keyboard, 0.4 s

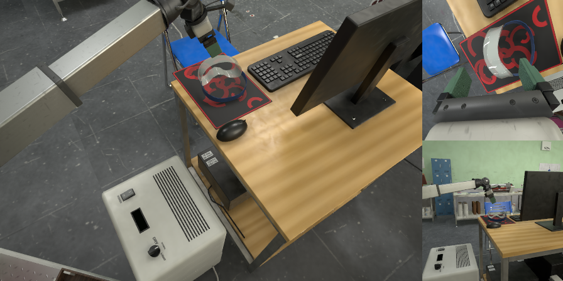R 6 537 734, 42 90 11, 26 0 -97, 94. Camera 692, 1 84 55, 100 -1 0

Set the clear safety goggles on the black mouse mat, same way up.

> a5 r15 s1
